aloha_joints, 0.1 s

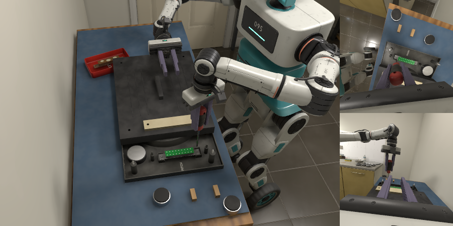R joints 64 58 -74 110 -19 24 -87, 489 -30 225, 27 96 -6, 96 -27 0, 32. L joints 111 39 -99 88 -74 95 148, 500 213 192, 0 0 -100, 99 17 0, 32. Torso joints 364. Base. Camera 901 807 1020, -30 -61 -74, -90 43 1
[1.941, 0.686, -1.723, 1.535, -1.291, 1.663, 2.579, 0.25, 1.115, 1.020, -1.293, 1.923, -0.336, 0.426, -1.510, 0.25, 0.364, 0.000, 0.000, 0.000]

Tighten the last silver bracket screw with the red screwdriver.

[1.940, 0.697, -1.738, 1.559, -1.294, 1.645, 2.779, 0.14, 1.114, 1.022, -1.293, 1.924, -0.335, 0.425, -1.511, 0.25, 0.364, 0.000, 0.000, 0.000]
